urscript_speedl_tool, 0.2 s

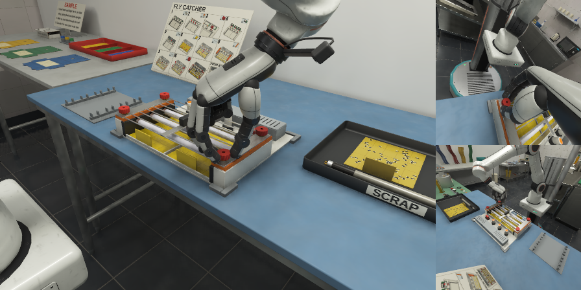R 17 298 490, 0 100 -1, -99 0 -14, 19, tips 21 46 176, 33 86 177, 9 87 178, -15 61 79, -31 60 72. Base. Camera 380, 1 50 86, 100 -1 0

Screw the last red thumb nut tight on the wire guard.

speedl(in_tool([0.000, 0.000, 0.000, 0.00, 0.00, 0.00]), a=5)
rq_move(248)
set_thumb([-0.010, -0.045, 0.013])
set_index([0.004, 0.011, 0.007])
set_middle([0.001, 0.024, 0.010])
set_ring([0.000, 0.000, 0.000])
set_little([0.000, 0.000, 0.000])
set_base([0.000, 0.000, 0.00])
